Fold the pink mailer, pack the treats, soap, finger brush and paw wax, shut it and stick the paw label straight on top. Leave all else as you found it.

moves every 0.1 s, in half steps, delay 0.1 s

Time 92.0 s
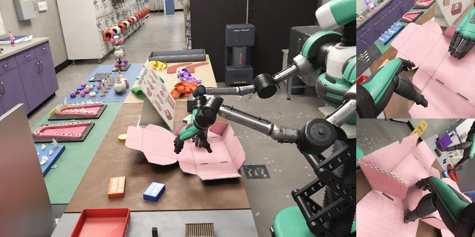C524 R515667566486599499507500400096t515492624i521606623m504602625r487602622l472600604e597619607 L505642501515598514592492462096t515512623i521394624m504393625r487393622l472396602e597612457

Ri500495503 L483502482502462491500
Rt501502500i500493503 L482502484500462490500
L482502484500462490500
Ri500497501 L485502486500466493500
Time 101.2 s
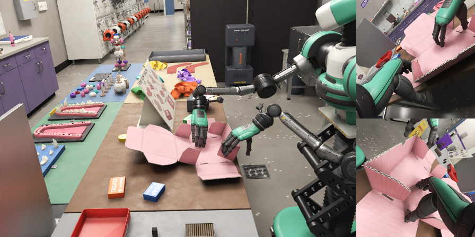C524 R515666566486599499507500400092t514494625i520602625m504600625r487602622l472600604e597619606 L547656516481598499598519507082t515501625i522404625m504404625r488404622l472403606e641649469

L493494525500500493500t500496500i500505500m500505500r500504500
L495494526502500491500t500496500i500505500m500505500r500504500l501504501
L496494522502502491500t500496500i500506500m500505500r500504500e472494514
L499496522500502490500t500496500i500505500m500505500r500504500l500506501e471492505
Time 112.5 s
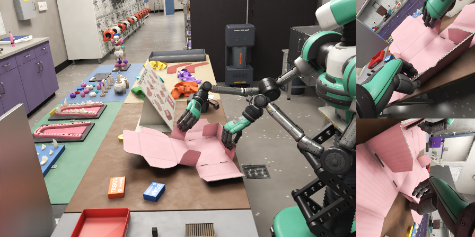C524 R495654574430571492511500401018t515530624i520563625m504564625r487564622l472566609e605626613 L544655528493600500599507508003t516460623i521440623m504444625r488444622l473442609e626645475

R481502485500490500500
R486500489
hold
hold
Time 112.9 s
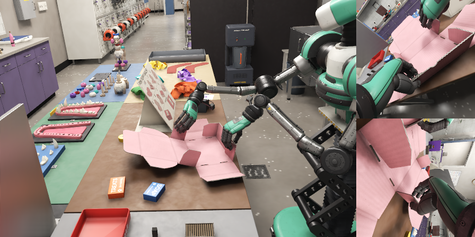C524 R492654571430570488517500401018t515530624i520563625m504564625r487564622l472566609e600622610 L544655528493600500599507508003t516460623i521440623m504444625r488444622l473442609e626645475

hold
hold
Rt500504500i501498500m500497500r500495500l500495500
Rt500505500i501497500m500496500r500494500l500494500
Rt500505500i500497500m500496500r500494500l500494500
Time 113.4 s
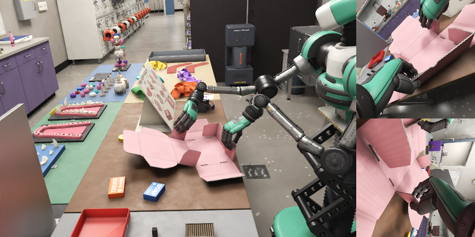C524 R492654571430570488517500401015t515532624i521562625m504562625r487561622l472564610e600622610 L544655528493600500599507508003t516460623i521440623m504444625r488444622l473442609e626645475

Rt500505500i500496500m500496500r500494500l500494500
Rt500504500m500496500r500494500l500494500
Rt500504500i500496500m500496500r500494500l500494500
Rt500505500i500496500m500495500
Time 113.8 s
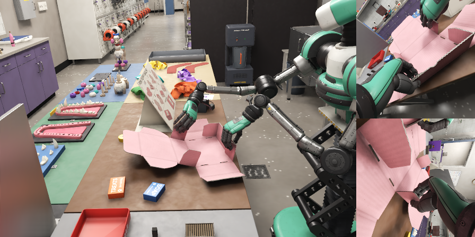C524 R492654571430570488517500401005t515537624i521558625m504557625r487554622l472556610e600622610 L544655528493600500599507508003t516460623i521440623m504444625r488444622l473442609e626645475

Rt500505500i500496500m500495500
Rt500500499i500496500m500495500
Rt500499499i500496500m501500500
Rt501509497i500498499m501499499r500498499l501498500
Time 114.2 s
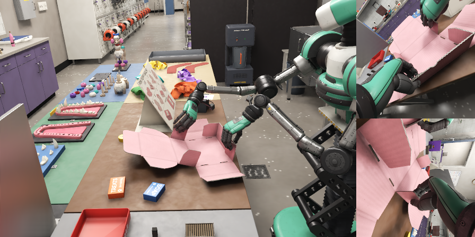C524 R492654571430570488517500401001t515538625i521554625m504553626r487551622l472553610e600622610 L544655528493600500599507508003t516460623i521440623m504444625r488444622l473442609e626645475

Rt502519494i499495497m500498498r501497499
Rt503527490i499491496m500494497r501496498
Ri499489495
Rt502522490m501492496
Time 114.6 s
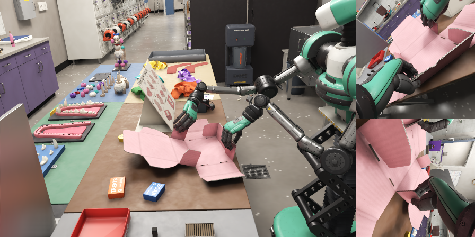C524 R492654571430570488517500401000t515542624i521554625m504554625r487551622l473551610e600622610 L544655528493600500599507508003t516460623i521440623m504444625r488444622l473442609e626645475

Rt502522491
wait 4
R498502499
R500502497
hold
Li500510496m502525483
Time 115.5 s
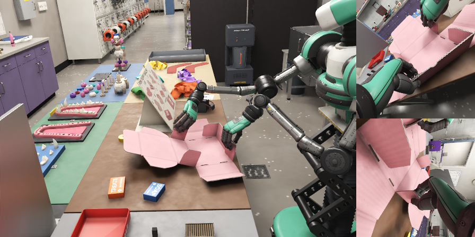C524 R492654571430570488517500401000t515541624i521554625m504554625r487551622l473551610e600622610 L544655528493600500599507508003t516460623i521440623m504444625r488444622l473442609e626645475

hold
hold
R515500504501504498500 L502512494500502497500
R531498506501508498500 L500512490500504497500
R543496510500510500500 L500510487500506497500
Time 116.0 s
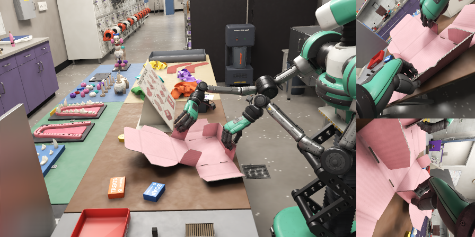C524 R494654571430571489516500401000t515541624i521554625m504554625r487550622l473551610e601623611 L544655528493600500600507506003t516460623i522440623m504445625r488444622l473442609e626645474

R544498508498510499500 L500510487500506497500
R545498507498510499500 L498508486500506497500
R544500505500512497500 L497508488498504499500
R544500505500512497500 L497508488498504499500
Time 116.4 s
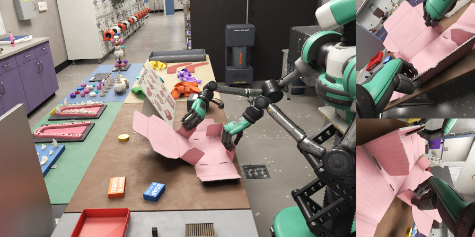C524 R502653573429570494509500400000t515541625i521554625m505554625r488550621l473551610e610630616 L544655526494600500600506502003t515460623i522441623m504444625r488444622l473442609e626645472

R545502504498512499500t502523490i499490496r500499500 L498510489498504499500
R546504502500510500500 L498510489498504499500
R546508502499510502500 L498510489500506497500
R544512501499510502500 L497510488501506498500t503468484i499508497
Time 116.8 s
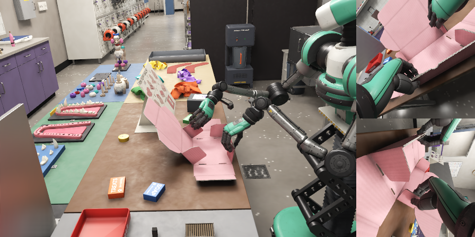C524 R510653573428570499502500400000t515541625i521554625m505554625r487549621l473551610e618636621 L544655524494600500600506499003t514461623i522441622m504444625r488444622l473442609e627644470

R543514500499508502500 L497512488500504500500
R528514499 Lr500503498
hold
hold
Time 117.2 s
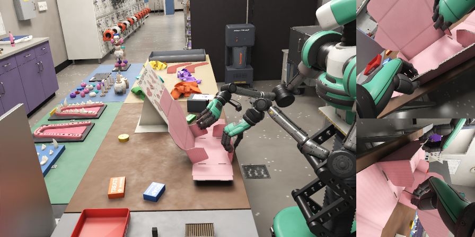C524 R517653573426567502497500400000t515541625i520554625m505554625r487549620l473551610e627639623 L544654523494600501600506495003t514461623i521442622m504444625r488444622l473442609e627644468

Lr501505498
hold
R508514503500504500500i500488495r500501501
R524522508500510507500 L496512495
R533528510502510517500 L494510495
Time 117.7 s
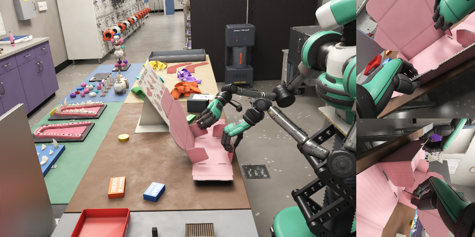C524 R518653574425566503496500400000t515541625i521554625m505554625r487549620l473551610e628640624 L544655523494600501600506495003t514461623i521442622m504445625r488445621l473442609e627644468

R531534506502508527500
R519530502502504534500 L494510495
R512526501502502537500i498490496r501496499 L494510495t504467483
R506520502501502528500 L494512495
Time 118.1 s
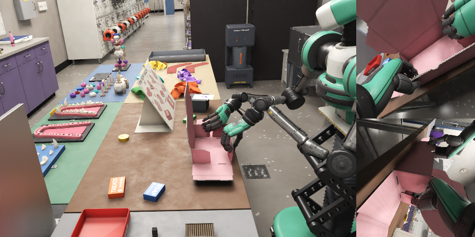C524 R523657574414551507492500400000t515541625i522553625m505554625r487553622l473551610e640644625 L543655523494600501600506495003t514461623i521442622m504445625r488445621l473442609e627644468

R502514501502502514500
Rr502494498
hold
hold
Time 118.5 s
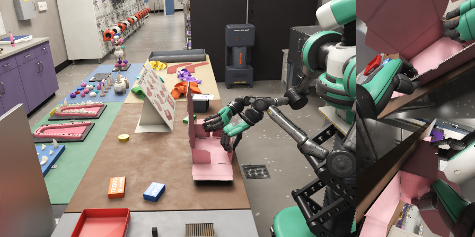C524 R524657574409541508491500400000t515541625i521554625m505554625r487553623l473551610e644645626 L543655523494600501600506495003t514461623i521442622m504445625r488445621l473442609e627644468

L495508496t503475488i499505498m501515491r500503499
L495506496t501491497i500502500m501507497r500501500
L495504496t500501500i500499500m499500500r500499500l500499500
L496500495t500501500m499499500r500499500l500498500
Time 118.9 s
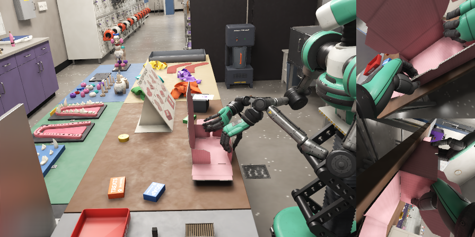C524 R524657574409542508491500400000t515541625i521553625m505554625r487553623l473551610e644645626 L543654523494600501600506495004t515462623i521442623m505444625r488445621l473442609e626644469

L496490485t500501500i500498500m499498500r500498500l500497500
L494478475t500501499i500497500m500498499r500497500l500497500
L495468474t500507500i500493501m500493500r500492500l500493500
Rt502522490r501493497 L496462479t500510500i500488502m500491500r500490500l500492500
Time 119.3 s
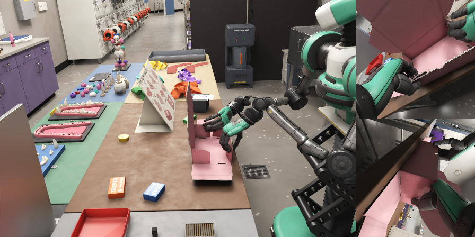C524 R524657574409542508491500400000t515541625i521554625m505554625r487553623l473551610e644645626 L542652519494600500600506496010t515465623i521438623m504442625r488442621l473439609e626644467

L498458486t500510500i500486502l500492500
L497462490t500505501i500487502r500495500
L499476494t500501501i500496501
L498490499i500503500
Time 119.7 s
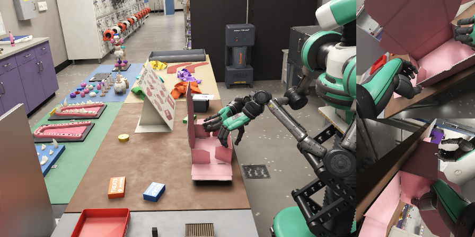C524 R524657574409542508491500400000t515541624i521553625m505554625r487552623l473551610e644645626 L542645516494600500600506496031t514475624i521424625m504433625r488433621l473431610e623642466

Li500506500
Li500506500
Li500505500
Li500505500
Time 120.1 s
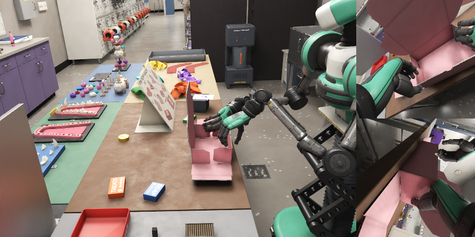C524 R524658574409542508491500400000t515541624i521553625m505554625r487552623l473551610e644645626 L542644516494600500600506496028t514474625i521429625m504433625r488432621l473430610e623642467

hold
L498500496499508502500t501506500i500496500m500493500r500494500l500494500
L496496489498524506500t501509500i500491500m500490500r500490500l500490500
L493494482497536508500
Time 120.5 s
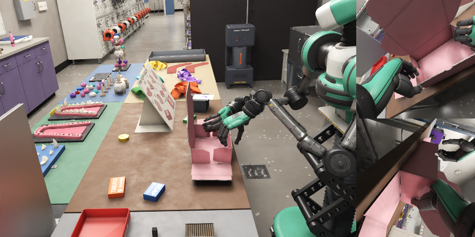C524 R524658574409542508491500400000t515541624i521553625m505554625r487552623l473551610e644645626 L542644516494600500600506494028t515475625i521432625m504432625r488431621l473429610e623642466

L493494480496540509500t500505500
L492494481496538509500
L493494482497538510500
L492494481497540510500
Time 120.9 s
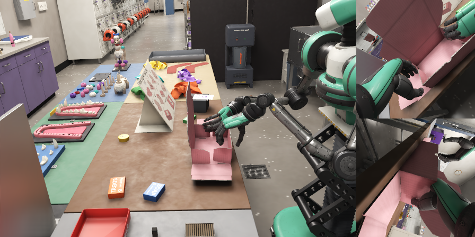C524 R524658574409542508491500400000t515541624i521553625m505554625r487552623l473551610e644645626 L540642512488599499594511469045t515483625i521423625m504423625r488422621l473420610e625640458

Rt502522491i500491496r502493496 L493496480497540510500
L493494480497538510500
L493494480497538510500
L493494480494540511500
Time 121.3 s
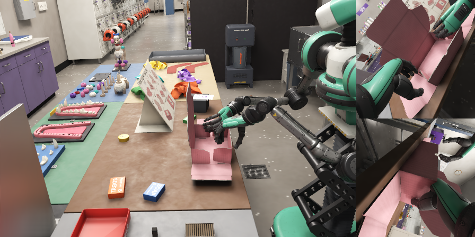C524 R524658574409542508491500400000t515541625i522553625m505554625r487552622l473551610e644645626 L539641508481598501581517444045t515483625i521423625m504423625r488422621l473420610e627637450

Rr501494497 L493494480494540511500
L492494481497538510500
L490494480497538510500
L491496478497540510500
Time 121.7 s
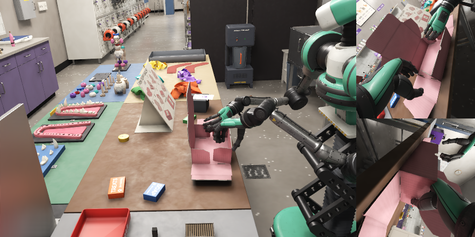C524 R524658574410542508491500400000t515540625i522553625m505554625r488552622l473551610e644645626 L537639504473596505559520422045t515483625i521423625m504423625r488422621l473420610e628633444

L493496480496540509500
L493494480496540509500
L490494480496538509500
L491496478497538510500
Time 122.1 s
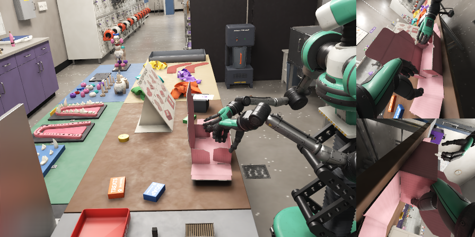C524 R524658574410542508491500400000t515540625i522553625m505554625r488552622l473551610e644645626 L536638500468594510534521408045t515483625i521423625m504423625r488422621l473420610e626629441

L491496478497540510500
L489496472499538514500
L485500464502536517500
L482506451510528520500
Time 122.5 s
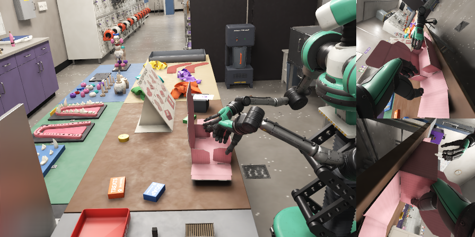C524 R524658574410542508491500400000t515540625i522553625m505554625r488552622l473551610e644645626 L534637495464591517507521403045t515483625i521423625m504423625r488422621l473420610e623626440

L478510440520516523500
L477516435527504523500
L475522433532496524500
L477524437533492523500
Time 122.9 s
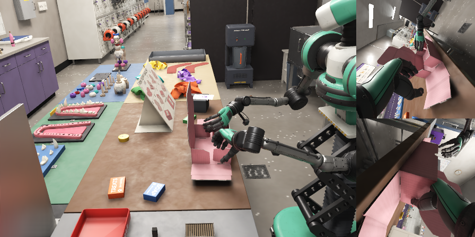C524 R524658574410542508491500400000t515540625i522553625m505554625r488552622l473551610e644645626 L529639484452581534493535407045t515483625i521423625m504423625r488422621l473420610e626628440

L478530440533490520500
L480538447534488518500
Rt503523491i498492497 L483552452534488518500
L489568462534488515500
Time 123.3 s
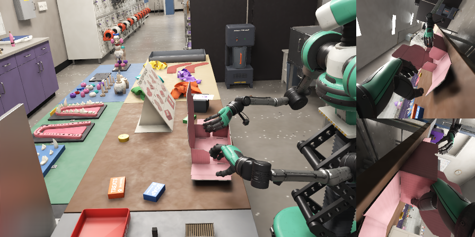C524 R524658574410542508491500400000t515540625i522553625m505554625r488552622l473551610e644645626 L524644472439563548492556417045t515483625i521423625m504423625r488422621l473420610e629633444

L493586470536488512500
L496576482528490509500
L498542493515494504500
L498510499
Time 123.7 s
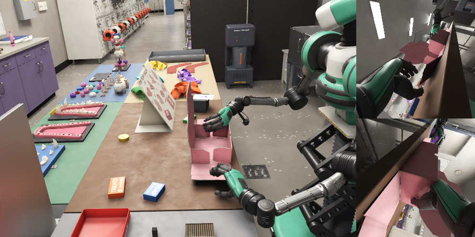C524 R524658574410542508491500400000t515541625i520554625m505554625r488552622l473551610e644645626 L523658467431546556492572431045t515483625i521423625m504423625r488422621l473420610e627637452

hold
hold
hold
L498500516t500495500i500503500m500503500r500503500l500501500
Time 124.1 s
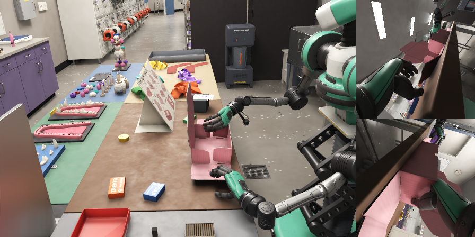C524 R524658574410542508491500400000t515541625i520554625m505554625r488552622l473551610e644645626 L523659467431546555493572431045t515483625i521423625m504423625r488422621l473420610e627638452

L500500533t500493500i500505500m500505500r500505500l500503500
L502500544i500505500
L503500542t500495500i500505500m500505500r500505500l500504500
L501500541t500495500i500505500m500505500r500505500l500504500
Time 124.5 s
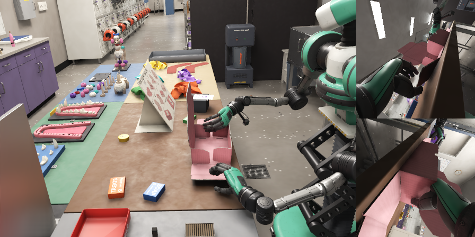C524 R524658574410542508491500400000t515541625i520554625m505554625r488552622l473551610e644645626 L523659473431547555493572431034t515477625i521428625m504428625r488427621l473423610e628640454

L503502542i500505500m500505500r500505500
L503502542t500495500i500505500m500505500r500505500l500504500
L503502540t500495500i500505500m500505500r500505500l500504500
L502498527t500495500i500505500m500505500r500505500l500504500
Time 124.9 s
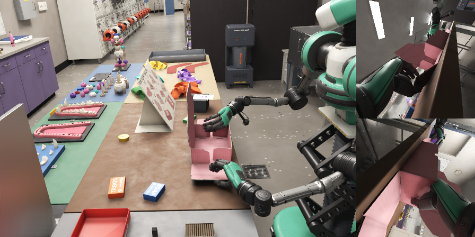C524 R524658574410542508491500400000t515541625i520554625m505554625r488552622l473551610e644645626 L524659481431547555493572431023t515472625i521434626m504434625r488433621l472428610e631642458

L500494513499502502500t500495500i500505500m500505500r500505500l500505500
L499492504497502500500t500494500i500506500m500505500r500505500l500505500
L498488506496502499500t500500499i500506500m500505500r500505500l500506500
L499466517485504496500i500506500m500505500r500505500l500506500e508492476
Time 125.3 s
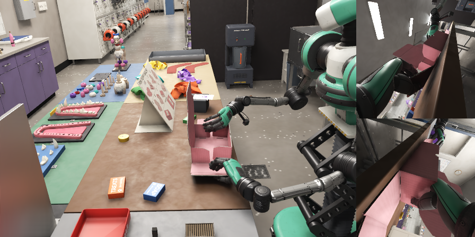C524 R524658574409542508491500400000t515541625i520554625m505554625r488552622l473551610e644645626 L524658484431547555492571430013t515468625i521439626m504439625r488438622l472433610e632643459

L501444531472508494500i500506500m500505500r500505500l500506500
L503434542463508492500i500506500m500505500r500505500l500506500
Rt502521491i500490496 L502440547462508491500i500505500m500505500r500505500l500506500
R499512502 L501450551460508493500t500498500i499502499m501500500r500507500l500508500
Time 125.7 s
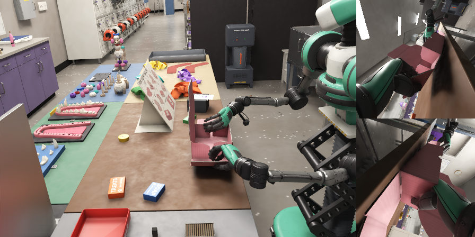C524 R524658574409541508491500400000t515541625i520555625m505553625r488551621l473551610e645645626 L525649489435558549492559420009t515470624i521446626m504445625r488444622l472440610e633641453

L502458554462506494500t501491498i499504498m501500499l500508500
Ri499488495m500494497r500498499 L504466558462506494500t502483495i499507496m500501498
L506470562460506493500t503478493i500506496m500504498
L504478564459504494500
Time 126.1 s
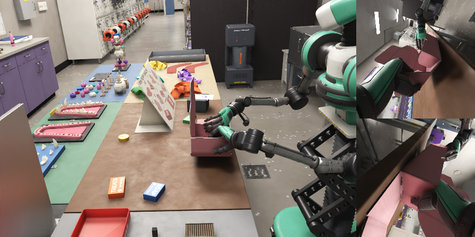C524 R524658574409540508491500400000t516541625i521555625m504553625r488549620l473551610e645645626 L526640500441574532490532406002t514468624i520455624m504447624r488451622l472449610e628635447

L506486565461502495500t503480494i499507496m500504499r500503498l501502499
L503492565461502495500t503483495i499509496r501504498l501503499
L504494561464502495500i499511496m500503499
L500496540477500497500
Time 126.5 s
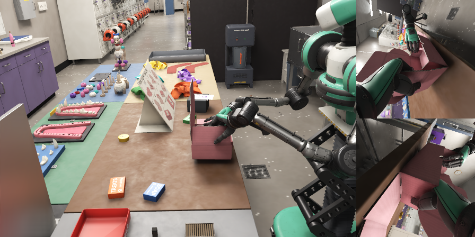C524 R524658574409541509491500400000t515541625i521555625m504553625r488550621l473551610e645645625 L527638510443581513490509401000t514465623i520452624m504450623r487451621l472450609e619629447

L499498517491500498500t502483494l500501500
Lt502482494m500501500r500502499
hold
hold
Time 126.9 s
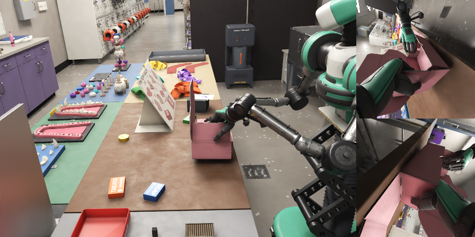C524 R524658574409541509490500400000t515541625i521555625m504553625r488550621l473551610e645645625 L528637515444583504489498401000t515466624i523453624m504451623r488452621l473451610e614627450

L497504478513500500500t501491498i498505498r500501499
L494506455524500501500t500501500i500501500m500500499r501500500l500500499
L493508440532498501500i500499500m500499500r500499500l500499500
L492510441532498501500t500501500i501498500m500498500r500498500l499498500
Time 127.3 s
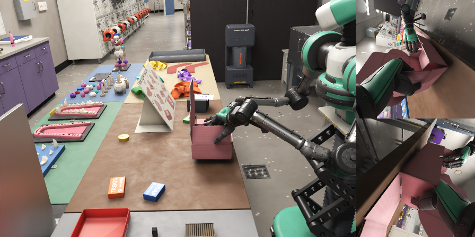C524 R524658574409541509490500400000t515541625i521555625m504553625r488550621l473551610e645645625 L527638510444582513489508401001t515468624i523453625m504451623r488451621l473451609e617628447

L492514444532498501500t500501500i500497500m500497501r500497500l500497501
L493518447532498501500t500502500i501497500m500496500r500497500l500496500
L493522447532498501500t500508500i501486500m500488501r500489500l500488500
L493518450530498500500t500512500i501480501m500483501r500484500l499483500
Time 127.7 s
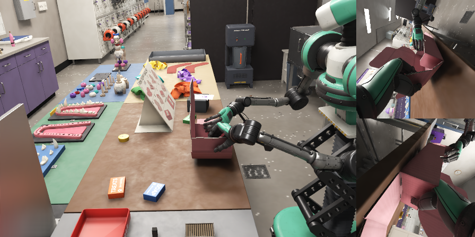C524 R524658574409541509491500400000t515541625i521555625m504553625r488550621l473551610e645645626 L526640499443576530490530405006t515469624i524450625m504448624r488448621l473447610e625632445

Rt501521491r500498499 L497490455520498500500t500516500i499479501m500479502r500481500l500476500
L500456460510500500500t500517500i497479501m500483501r500481501l500482501
L498446456511500498500t500514500i497483500m500483500r499481500l500484500
L495458451520500497500t500508500m500489500l501492499
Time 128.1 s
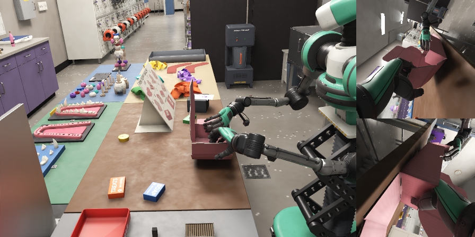C524 R524658574409541509490500400000t515541625i521555625m504553625r487550621l473551610e645645625 L526638491442572539490542410043t515485624i523427626m504427625r488429621l472424610e628633444

L490480450525500497500t500502500l500493499
L488494456527500498500t500499500
L488508463528500496500
L489516469528500496500
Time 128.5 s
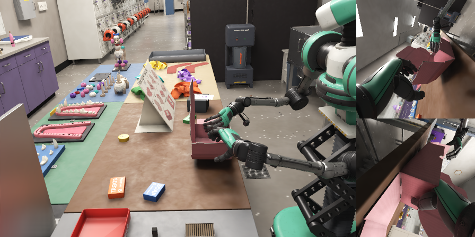C524 R524658574409541509490500400000t515541625i521555625m504553625r487550621l473551610e645645625 L524632481443564552491558419061t515492624i521416625m504416625r487415621l472413609e626632444

L491528478528500496500
L494538485527498498500
L495548494527500498500
L495552496528500496500
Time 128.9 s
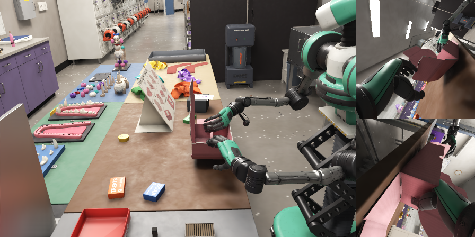C524 R524658574409541509490500400000t515541625i521555625m504553625r487550621l473551610e645645625 L523637477444554563493573432060t515491624i521416625m504416625r487415621l472413609e625634448

L496554499528500496500
L496552499525500497500
Rt500521491i500488495r501499500 L497534500517500498500
hold
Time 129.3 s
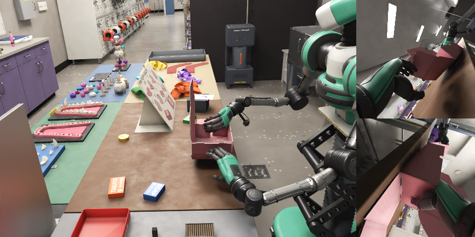C524 R524658574409541509490500400000t515541625i521555625m504553625r487550621l473551610e645645625 L523647477446542573494584447060t515491624i521416625m504416625r487415621l472413609e621635454

hold
hold
R497512498e502502497
R498512493
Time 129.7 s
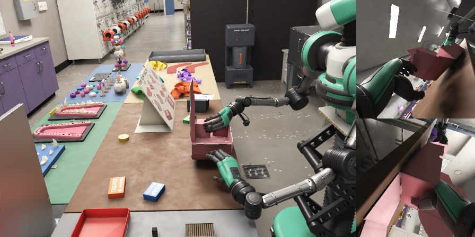C524 R524658574409541509490500400000t515541625i522555625m504553625r488551621l473551610e645645625 L523648477446541573494585448060t515491624i521416625m504416625r487415621l472413609e620635455

R497512490
R497512490
hold
hold
